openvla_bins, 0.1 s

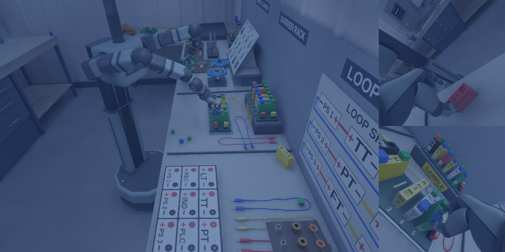R 143 -77 1266, 8 80 59, 100 -4 -8, 6, tips 12 25 104, 13 50 105, 6 38 53, -9 36 47. L -34 -445 1761, 6 80 59, 96 -21 18, 34, tips 13 -7 104, 12 -71 105, 5 -37 62, -8 -34 55. Base. Camera 796, -7 -80 -59

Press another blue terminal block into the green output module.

128 129 129 128 128 128 0 128 128 128 128 128 128 128 128 128 128 128 128 128 128 128 128 128 128 108 128 128 128 128 128 128 128 128 128 128 128 128 128 128 128
